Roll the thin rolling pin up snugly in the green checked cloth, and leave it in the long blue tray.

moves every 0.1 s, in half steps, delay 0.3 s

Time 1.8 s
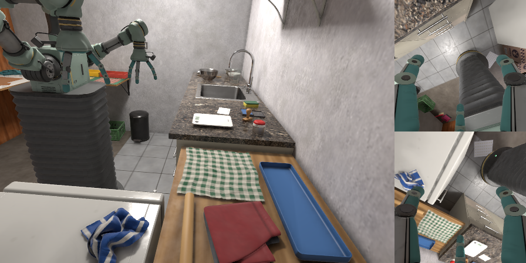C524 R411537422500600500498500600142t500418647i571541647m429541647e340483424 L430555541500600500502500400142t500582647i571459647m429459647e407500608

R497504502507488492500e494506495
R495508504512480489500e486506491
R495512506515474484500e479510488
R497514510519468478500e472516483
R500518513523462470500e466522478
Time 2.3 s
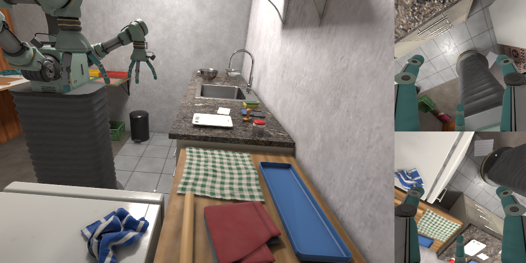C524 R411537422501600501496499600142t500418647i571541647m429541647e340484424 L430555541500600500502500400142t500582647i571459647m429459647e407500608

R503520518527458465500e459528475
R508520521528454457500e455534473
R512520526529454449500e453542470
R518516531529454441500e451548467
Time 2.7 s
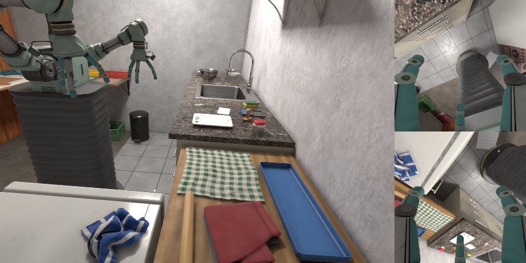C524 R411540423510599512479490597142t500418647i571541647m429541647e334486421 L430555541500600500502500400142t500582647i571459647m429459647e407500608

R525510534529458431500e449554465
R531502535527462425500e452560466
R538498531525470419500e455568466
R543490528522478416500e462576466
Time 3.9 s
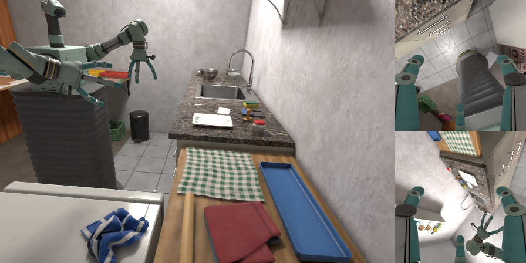C524 R430541434578532554438521576142t500418647i571541647m429541647e314515407 L430555541500600500502500400142t500582647i571459647m429459647e407500608

R536572501484532492500
R528584511481528504500
R521592522477522512500e537556490
R513596530474516519500e536548491
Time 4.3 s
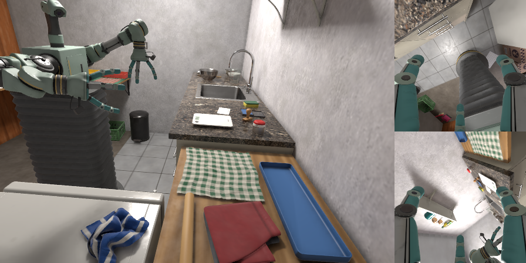C524 R438546431591513539459534585142t500418647i571541647m429541647e315527404 L430555541500600500502500400142t500582647i571459647m429459647e407500608

R504598539472508526500e540542493
R496596545470502530500e541534495
R489590548471496531500e542526496
R484580549473492530500e538520497
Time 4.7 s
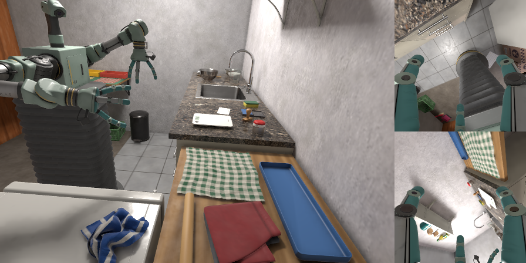C524 R443560433595520524469543585142t500418647i571541647m429541647e319536402 L430555541500600500502500400142t500582647i571459647m429459647e407500608

R480570547476490528500e536516498
R478558541478488524500e530512497
R479546536480488520500e526510498
R482534526485490516500e522506499
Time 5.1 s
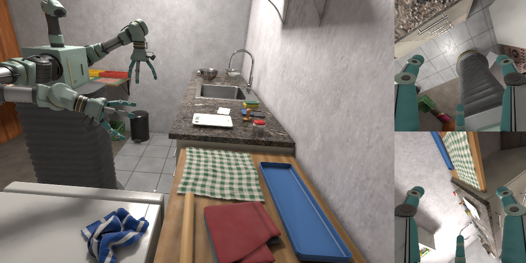C524 R442574439591537520463549579142t500418647i571541647m429541647e325541401 L430555541500600500502500400142t500582647i571459647m429459647e407500608

R486522521490494510500e517506500
R491510512495496506500e512504499
hold
R498498504
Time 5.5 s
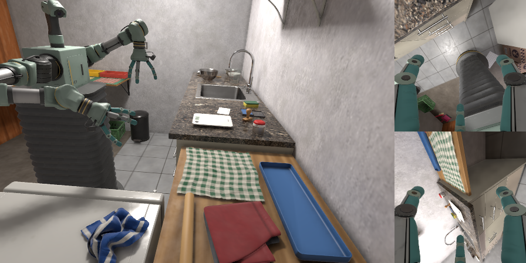C524 R439585445583552520450553569142t500418647i571541647m429541647e328543401 L430555541500600500502500400142t500582647i571459647m429459647e407501608

hold
hold
hold
hold
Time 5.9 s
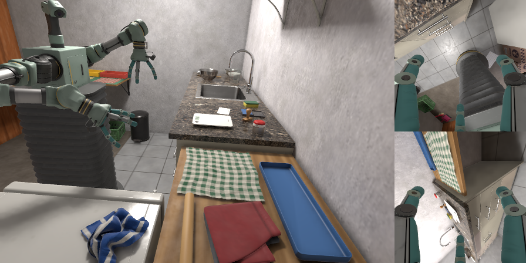C524 R438587446581555520448553567142t500418647i571541647m429541647e329543401 L430555541500600500502500400142t500582647i571459647m429459647e407501608

hold
R495494504
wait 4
R497496502 B502499500
B507495501
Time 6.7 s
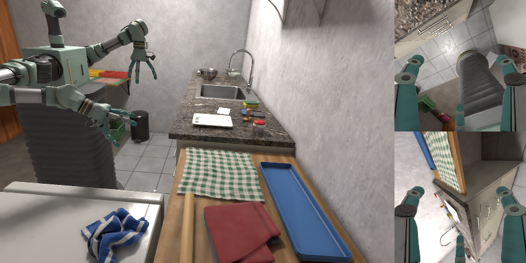C524 R438587447581555520448553567142t500418647i571541647m429541647e329543401 L430555541500600500502500400142t500582647i571459647m429459647e407501608

L498498501 B515488503
B523481504
B531475506
B539470507
B545465508
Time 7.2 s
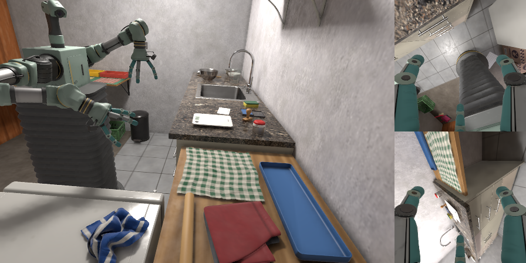C524 R440586446581554520448553567142t500418647i571541647m429541647e332543399 L432555541500600500502500400142t500582647i571459647m429459647e409501606

B550461508
B554458509
B557456510
B559455510
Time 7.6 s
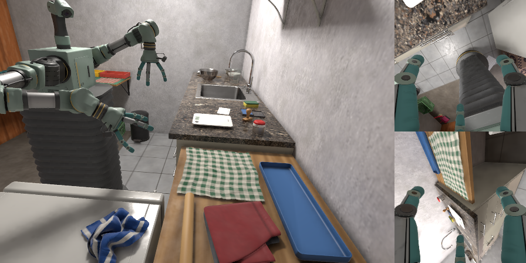C524 R454586438581555522447553566142t500418647i571541647m429541647e350543389 L445555532500600500504500400142t500582647i571459647m429459647e423501596

B559454510
B559455510
B556456510
B553459510
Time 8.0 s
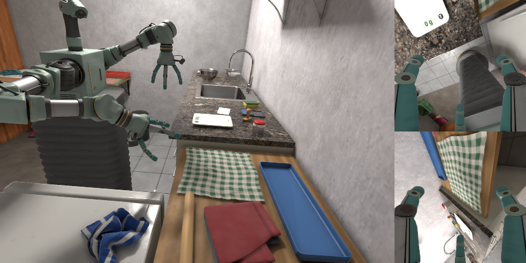C524 R483586423580555524445553564142t500418647i571541647m429541647e376543373 L470555517500600500507500400142t500582647i571459647m429459647e444501583

B548462509
B544467508
B537471506
B530477505
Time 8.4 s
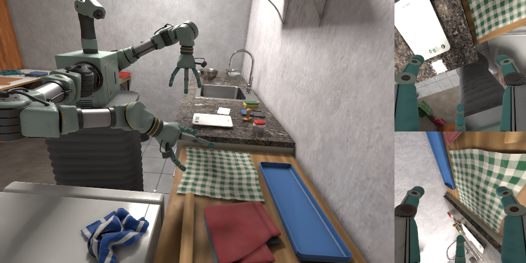C524 R510587411579555526443553563142t500418647i571541647m429541647e404543357 L495555504500600500509500400142t500582647i571459647m429459647e466501569

B522483504
B514489502
hold
hold
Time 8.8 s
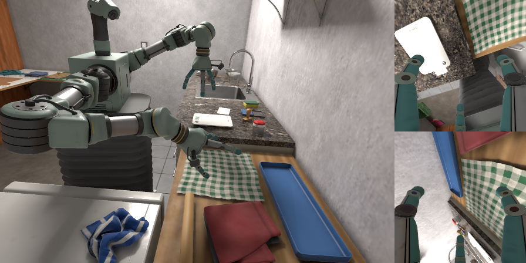C524 R528587403579555528442553562142t500418647i571541647m429541647e423543347 L511555496500600500511500401142t500582647i571459647m429459647e481500561

hold
hold
hold
hold
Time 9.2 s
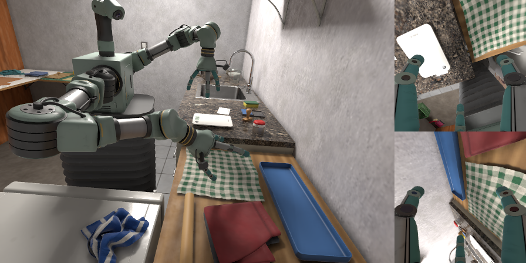C524 R532586401579555528441553561142t500418647i571541647m429541647e427543345 L515555494500600500512500401142t500582647i571459647m429459647e485500559

hold
hold
hold
E500503
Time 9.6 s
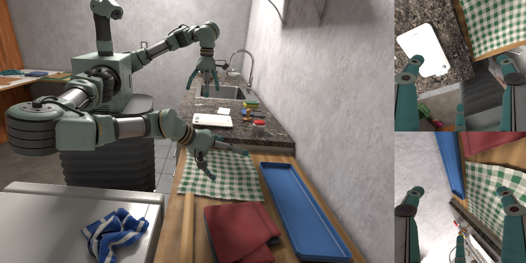C524 R532586401579555528441553561142t500418647i571541647m429541647e428543345 L515555494500600500512500401142t500582647i571459647m429459647e485501558

E501518
E503540
E505555
E504550
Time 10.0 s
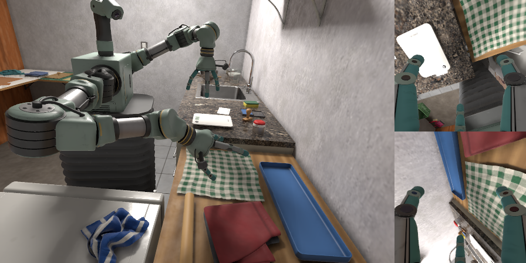C524 R531586401579555528442553561142t500418647i571541647m429541647e427543345 L514555494500600500512500401142t500582647i571459647m429459647e485501558

L497498502
hold
hold
hold
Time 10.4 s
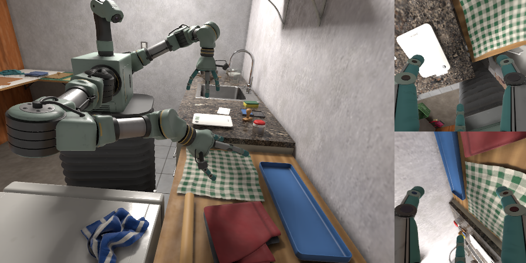C524 R532586401579555528441553561142t500418647i571541647m429541647e427543345 L515555494500600500512500401142t500582647i571459647m429459647e485501558

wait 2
R498498501t500501500i499500500m501500500
R495500496498498504500t500509500i492496500m508496500
R489502488495496507500t500512500i490494500m510494500
R482506476488492516500t500511500i491494500m509494500
